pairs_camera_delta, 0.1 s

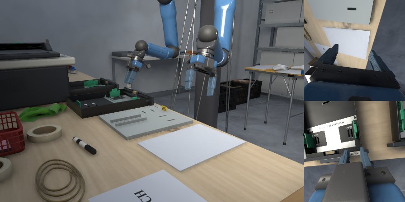R -138 -116 1386, -34 94 -8, -56 -13 82, 35. L 181 -43 897, -17 97 -14, 88 22 42, 94. Base. Camera 349, -1 -96 -27

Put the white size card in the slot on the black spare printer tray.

R: position x=-1 y=+2 z=+0 rotation rx=-0.5 ry=+0.0 rz=+0.0 grip=-10 | L: position x=+0 y=+0 z=+0 | base forward=+0 left=+0 turn_left=+0.0
